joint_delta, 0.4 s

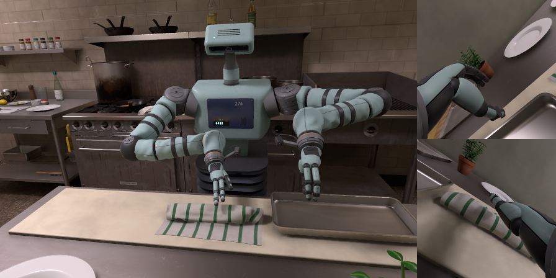R joints 66 34 -68 123 48 -107 134, 466 15 40, 26 29 -92, 96 -5 26, 23, tips 46 87 62, 22 119 83, 3 127 88. L joints 79 75 -68 117 59 -72 96, 581 228 138, 34 -1 -94, -94 1 -34, 60, tips 13 -3 105, 18 -76 105, 3 -76 106. Torso joints 242. Base. Camera 1187 98 477, -93 -17 -32, -16 99 -4

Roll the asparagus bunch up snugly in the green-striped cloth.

R489497489492477513497499t500500500i500502497m500500499 L500500500500500500500499t500500500i500501501m500501500 B500500500
